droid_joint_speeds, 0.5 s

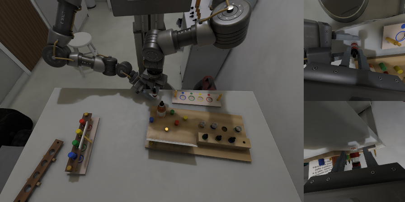R joints 32 35 -100 112 20 -31 36, 364 -17 25, 47 70 -53, -83 56 0, 48. L joints 80 -6 -113 101 -70 -14 162, 367 -14 67, -1 0 -100, 56 83 0, 20. Torso joints 789. Base. Camera 819 -66 666, -54 4 -84, 10 100 -1

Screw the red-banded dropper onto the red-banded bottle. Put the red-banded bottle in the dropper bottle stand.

[0.00, 0.00, 0.00, 0.00, 0.00, 0.00, 0.00, 1.00, 0.00, 0.00, 0.00, 0.00, 0.00, 0.00, 0.00, 1.00, 0.000, 0.000, 0.000, 0.000]
